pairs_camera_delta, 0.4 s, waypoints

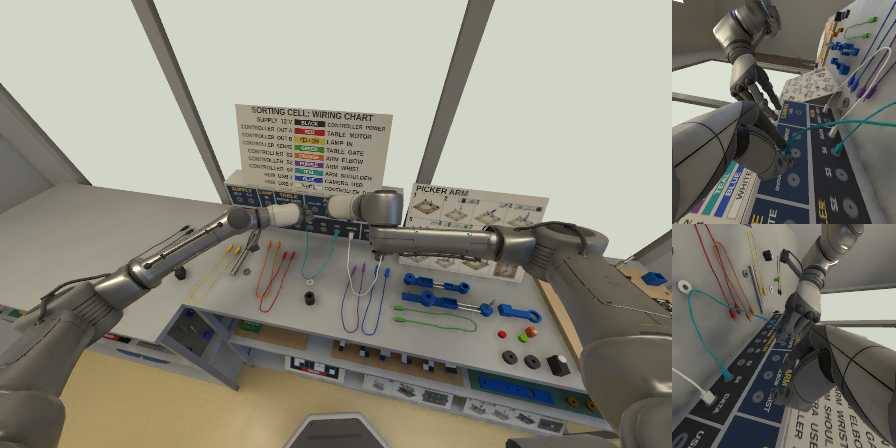R 19 -35 719, 8 -1 100, -99 -12 8, 16, tips 15 28 134, 16 74 135, 7 47 80, -11 44 71. L -93 -22 763, 43 -6 90, -89 17 43, 0, tips 17 -40 134, 17 -60 135, 7 -49 68, -11 -47 60. Base. Camera 1500, 0 -72 -70

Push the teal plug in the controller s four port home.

R: position x=+0 y=-1 z=-1 rotation rx=-0.1 ry=+0.1 rz=+0.0 grip=+1 thumb thumb_x=+0 thumb_y=+0 thumb_z=+0 index index_x=+0 index_y=+0 index_z=+0 middle middle_x=+0 middle_y=+0 middle_z=+0 ring ring_x=+0 ring_y=+0 ring_z=-1 | L: position x=+8 y=-4 z=+33 rotation rx=+0.1 ry=-0.1 rz=-0.1 thumb thumb_x=+5 thumb_y=-32 thumb_z=-15 index index_x=+6 index_y=+31 index_z=-17 middle middle_x=+0 middle_y=+1 middle_z=+1 ring ring_x=+0 ring_y=+1 ring_z=+0 | base forward=+0 left=+0 turn_left=+0.0
